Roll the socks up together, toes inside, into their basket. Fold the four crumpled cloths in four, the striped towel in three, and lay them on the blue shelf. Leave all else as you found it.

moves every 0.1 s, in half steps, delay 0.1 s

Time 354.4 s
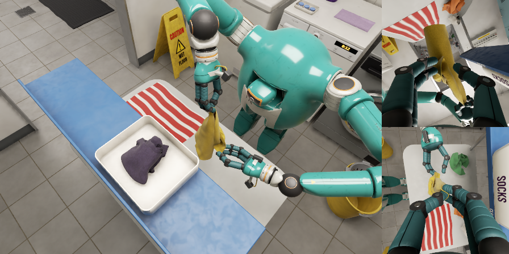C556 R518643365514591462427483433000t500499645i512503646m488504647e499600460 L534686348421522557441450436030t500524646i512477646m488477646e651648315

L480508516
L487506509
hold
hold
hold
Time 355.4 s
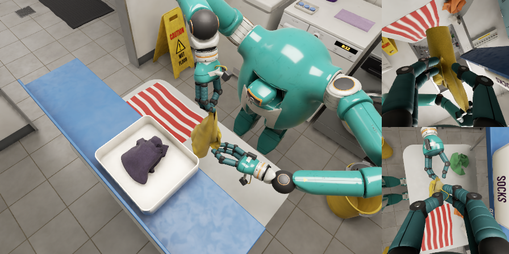C556 R518643365514591462427483433000t500499645i512503646m488504647e499600460 L530688351420522557441450436023t500520646i512480646m488480646e647650315

Lt500495500i500504500m500504500
Lt500495500i500504500m500505500
Lt500495500i500504500m500505500
Lt500495500i500504500m500505500
Lt500495500i500504500m500505500
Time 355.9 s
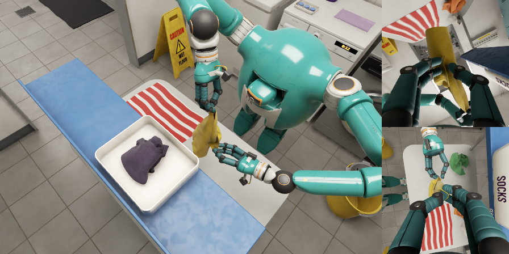C556 R518643365514591462427483433000t500499645i512503646m488504647e499600460 L530688351420522557441450436010t500513646i512485646m488487646e647650315

Lt500495500i500504500m500505500
Lt500495500i500504500m500505500
Lt500495500i500504500m500505500
Lt500495500i500504500m500505500
Lt500495500i500504500m500505500
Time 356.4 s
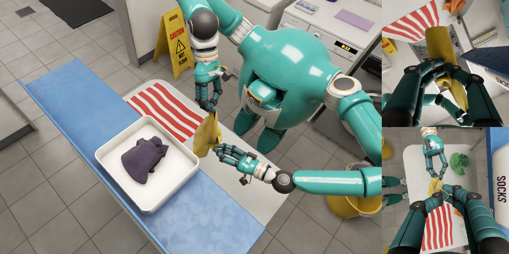C556 R518643365514591462427483433000t500499645i512503646m488504647e499600460 L530688351420522557441450436000t500506646i512491646m488493647e647650315

Li500505500m500506499
Li500505500m500507499
Lt500497499i500506500
Li500506499m500504498
Lt500489495i500507497m500509496
